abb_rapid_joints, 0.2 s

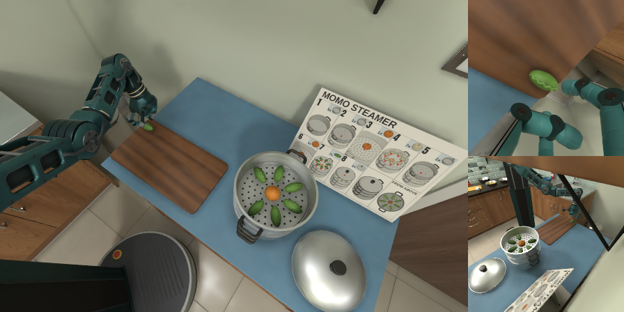R joints -58 48 47 -23 -101 -78, 369 459 73, -20 22 -96, -64 71 29, 46, tips 0 30 107, 27 16 152, -28 16 152. Torso joints 689. Base. Camera 437 -174 739, 23 44 -87, 90 -44 1
MoveAbsJ [-57.8,48.4,47.3,-22.5,-101.3,-77.7], vmax, fine, tool0;
g_MoveTo 45.7;
Set_thumb [0.0,30.0,106.5];
Set_index [27.4,15.8,152.2];
Set_middle [-27.5,15.9,152.3];
Set_torso [689.1];
Set_base [0.0,0.0,0.0];

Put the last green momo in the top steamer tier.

MoveAbsJ [-57.8,48.3,49.6,-22.7,-103.3,-78.5], vmax, fine, tool0;
g_MoveTo 45.3;
Set_thumb [0.0,29.9,105.8];
Set_index [28.2,16.4,151.8];
Set_middle [-27.0,15.6,152.9];
Set_torso [669.6];
Set_base [0.3,0.0,0.0];
